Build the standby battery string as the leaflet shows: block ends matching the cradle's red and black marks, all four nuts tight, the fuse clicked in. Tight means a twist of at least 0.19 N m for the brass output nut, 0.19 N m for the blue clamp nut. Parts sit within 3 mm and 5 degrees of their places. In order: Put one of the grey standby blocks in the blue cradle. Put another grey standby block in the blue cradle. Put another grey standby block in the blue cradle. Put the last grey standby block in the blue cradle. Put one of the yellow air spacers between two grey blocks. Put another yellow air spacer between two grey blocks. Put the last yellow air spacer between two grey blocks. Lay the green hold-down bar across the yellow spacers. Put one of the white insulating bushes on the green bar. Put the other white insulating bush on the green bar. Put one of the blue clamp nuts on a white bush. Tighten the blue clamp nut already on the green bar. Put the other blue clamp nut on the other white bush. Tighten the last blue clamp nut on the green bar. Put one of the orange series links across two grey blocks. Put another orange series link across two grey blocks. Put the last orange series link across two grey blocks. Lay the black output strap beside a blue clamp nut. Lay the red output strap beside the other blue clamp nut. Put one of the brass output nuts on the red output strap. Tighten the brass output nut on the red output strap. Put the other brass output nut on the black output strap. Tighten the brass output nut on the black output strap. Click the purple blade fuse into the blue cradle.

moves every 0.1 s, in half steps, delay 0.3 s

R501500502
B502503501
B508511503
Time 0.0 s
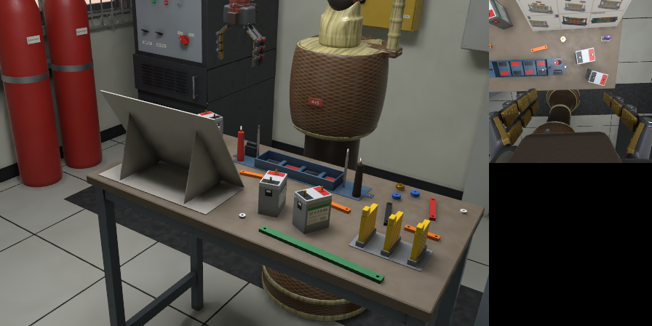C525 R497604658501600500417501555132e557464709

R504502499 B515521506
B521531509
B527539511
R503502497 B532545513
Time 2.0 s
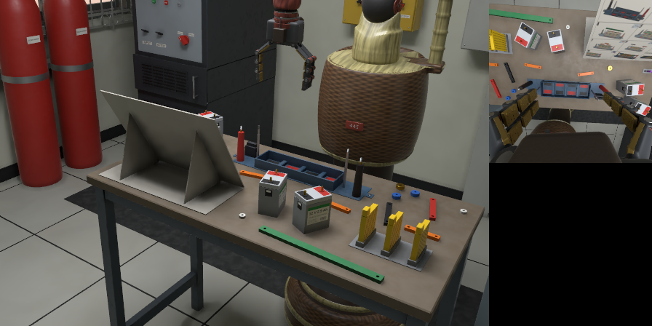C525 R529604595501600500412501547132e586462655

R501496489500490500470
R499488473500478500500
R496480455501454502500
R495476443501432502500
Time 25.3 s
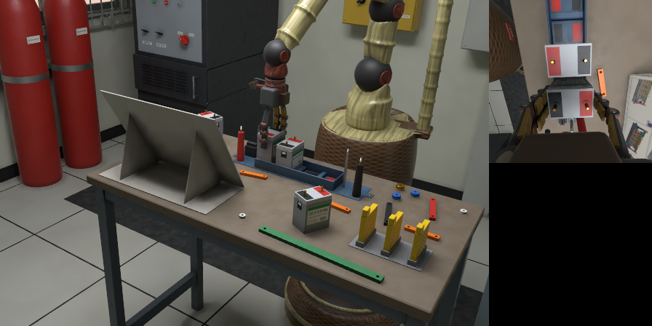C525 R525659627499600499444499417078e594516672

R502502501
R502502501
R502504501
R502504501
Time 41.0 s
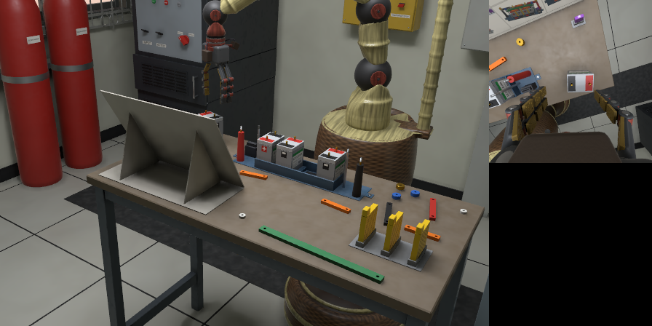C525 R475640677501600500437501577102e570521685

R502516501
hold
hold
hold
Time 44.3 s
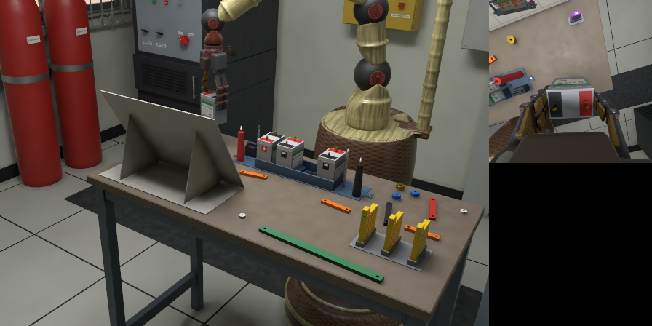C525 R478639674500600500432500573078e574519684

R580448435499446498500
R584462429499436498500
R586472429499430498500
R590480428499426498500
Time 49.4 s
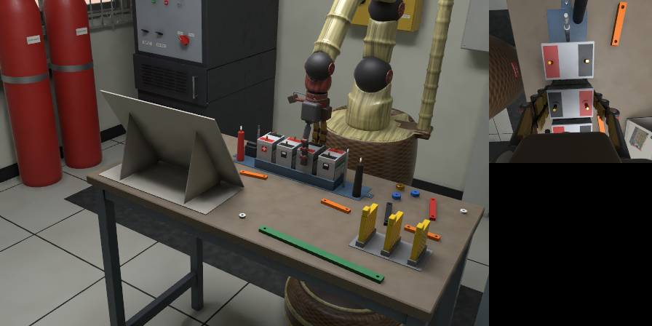C525 R555663607500600499444499417078e603516668

hold
hold
R504502501500500500512
R504498501
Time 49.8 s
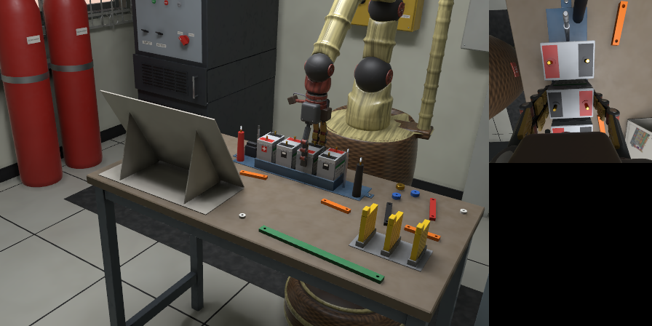C525 R555663607500600499444499417078e602516667

hold
hold
hold
hold
hold
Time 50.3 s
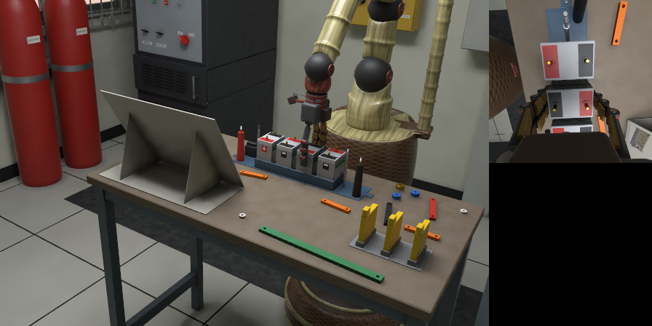C525 R555663606500600499444499417083e602516667

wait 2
R502486501
R502470501
R502444501
R502420499502500499460
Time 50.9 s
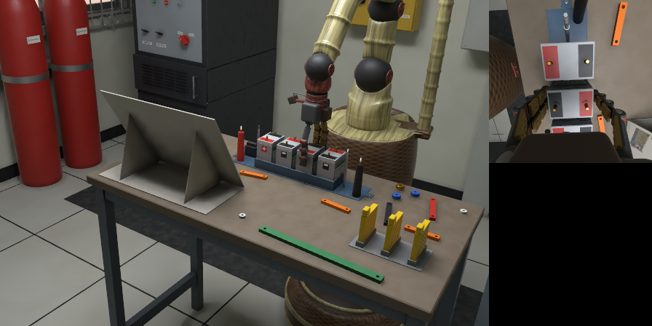C525 R555663607500600499444499417090e603516668

R505402488502504499460
R510400468502510501460
R520426435502524499500
R525458402500538500460
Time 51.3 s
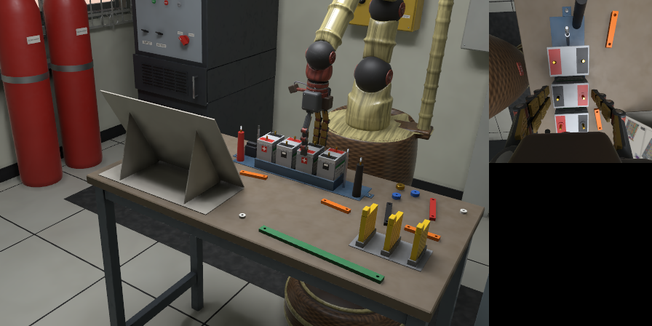C525 R555649606500600499443500418090e609512676

R529484386500552500460
R530494382500562500460
R533498383498570499467
R535498385496574499500
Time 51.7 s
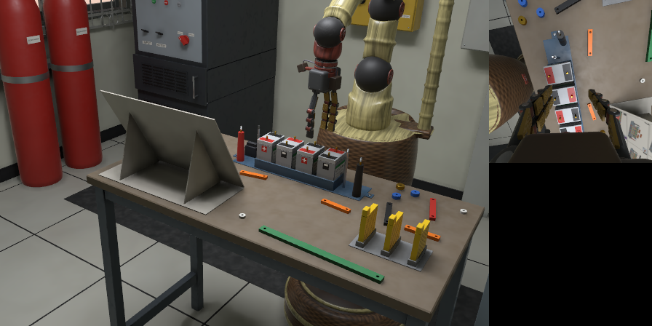C525 R559635590499600501427500432070e608512669

R535496385496578501500
R533498383498578501500
R533500383498576501500
R532500381496572501500
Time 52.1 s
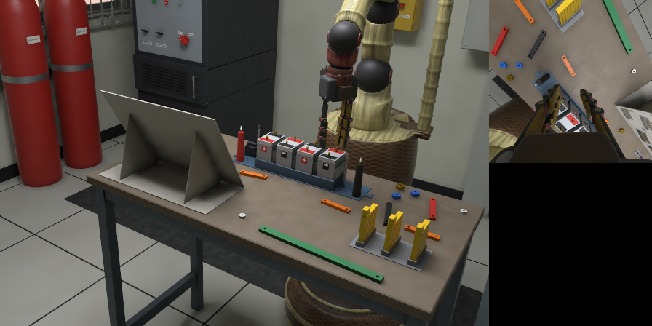C525 R565634564500600501402500478034e604516652

R535498383496564501500
R535500385496554499500
R532514390496540499500
R529528399498526501500
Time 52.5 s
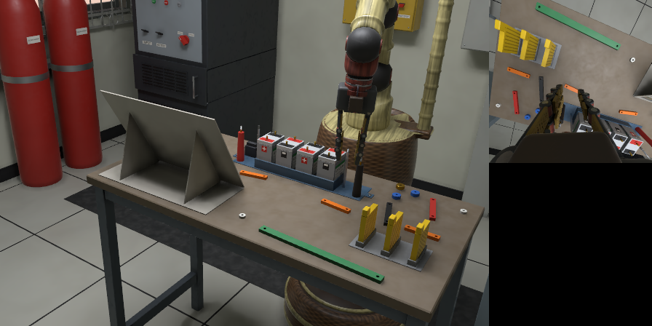C525 R571633539499600502405499532033e603524633

R520546430498512501500
R513558463
R508548490
R504530501
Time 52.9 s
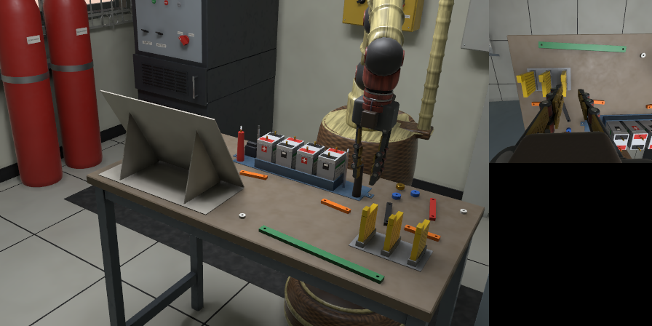C525 R577637516500600502417499556033e602535616

R502514501
hold
hold
hold
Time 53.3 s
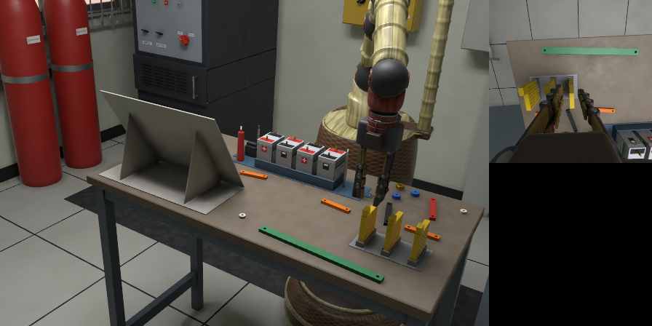C525 R577646513500600501417499556033e602538614

hold
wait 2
R501506504
R499516504
R499528504
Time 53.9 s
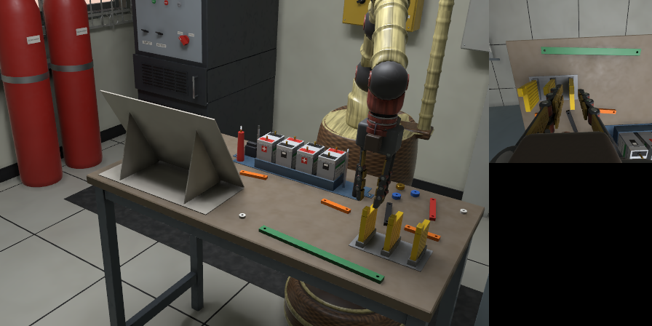C525 R577646513500600500417500556033e602538614

R501534504500500500467
R501528504
R501516504
R503506503
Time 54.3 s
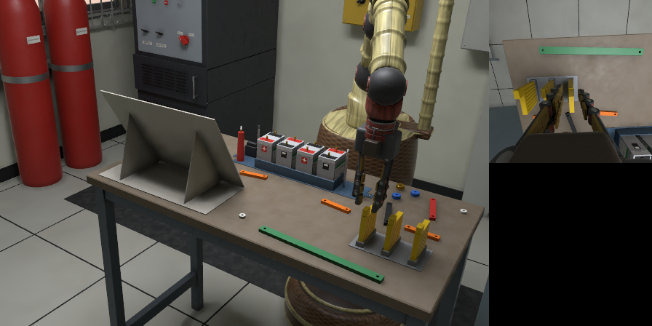C525 R577651513500600501417500556033e602540612

hold
hold
hold
hold
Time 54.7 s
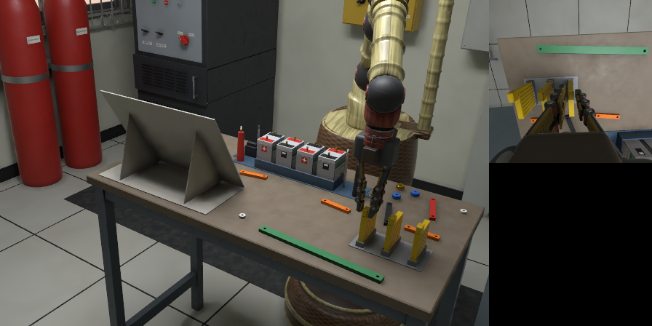C525 R577654514500600500417500556013e602540612

hold
hold
hold
hold
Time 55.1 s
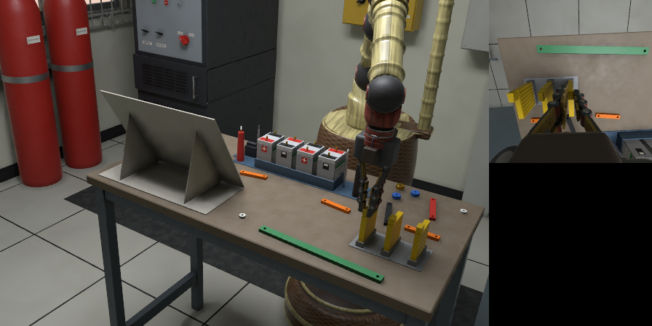C525 R577654513500600500417500556012e602540612

hold
hold
R501500502
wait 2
R501490504
R501480504
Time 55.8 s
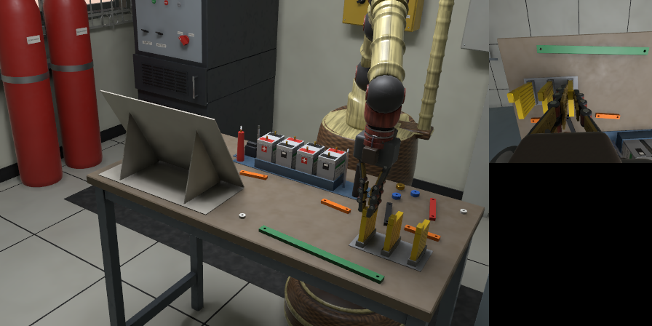C525 R577654513500600501417500556012e601540612

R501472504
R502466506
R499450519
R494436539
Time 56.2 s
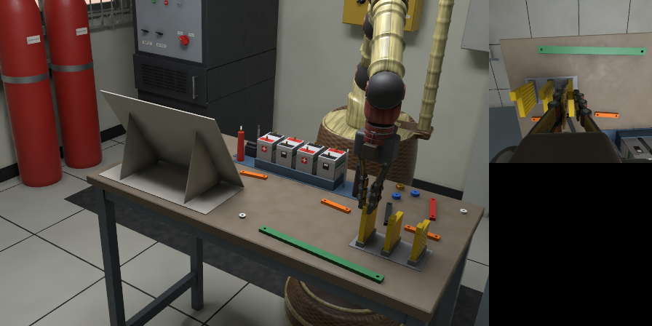C525 R577650514500600500417500556012e602539613

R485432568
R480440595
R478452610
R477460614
